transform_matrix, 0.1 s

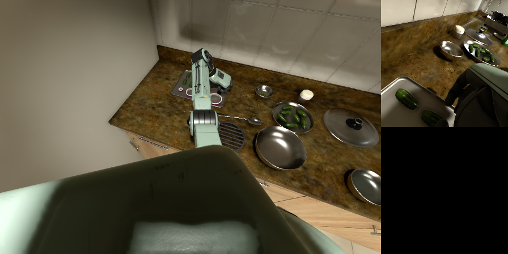R 384 678 887, 10 19 -98, 88 -48 0, 15, tips 22 32 128, 23 80 131, 8 52 89, -13 48 80. Base. Head 76 58. Camera 47 67 1526, 13 51 -85, 97 -24 0
matrix: 0.468 0.878 0.099 0.384 0.857 -0.479 0.189 0.678 0.213 -0.004 -0.977 0.887; gripper: 0.015; thumb: 0.022 0.032 0.128; index: 0.023 0.080 0.131; middle: 0.008 0.052 0.089; ring: -0.013 0.048 0.080
base: 0.000 0.000 0.000
head: 1.328 1.012

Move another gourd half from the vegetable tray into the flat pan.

matrix: 0.449 0.887 0.110 0.389 0.856 -0.462 0.233 0.687 0.257 -0.010 -0.966 0.864; gripper: 0.016; thumb: 0.023 0.031 0.129; middle: 0.008 0.053 0.089; ring: -0.014 0.049 0.079
